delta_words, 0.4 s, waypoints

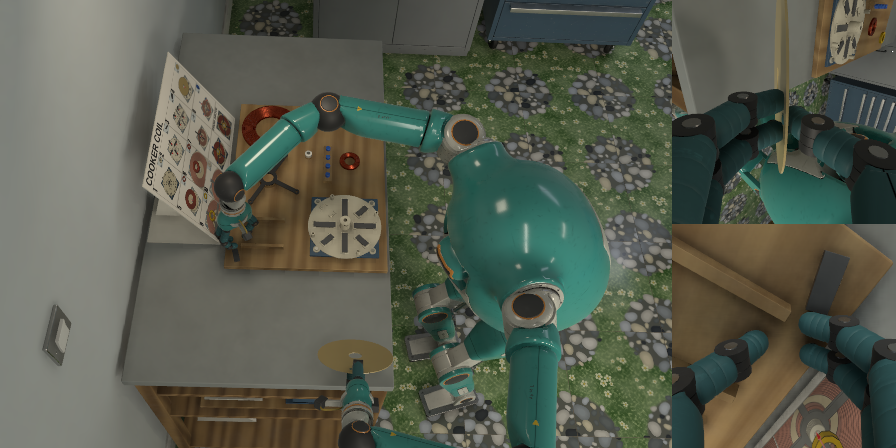R -187 1520 855, 0 100 -1, -84 0 -55, 20, tips 0 -19 145, 12 18 146, -12 18 146. L 102 1376 455, 4 64 77, 3 -77 64, 0, tips 0 7 145, 12 -7 146, -12 -6 146. Base. Camera 1552, 4 86 51, 100 -4 0

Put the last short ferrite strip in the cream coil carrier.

R left 1 up 23 away 1 tipaway 0 open 1i500501500m500500500 L right 0 tipaway 0t500486492i500507498m500507497 B500500500
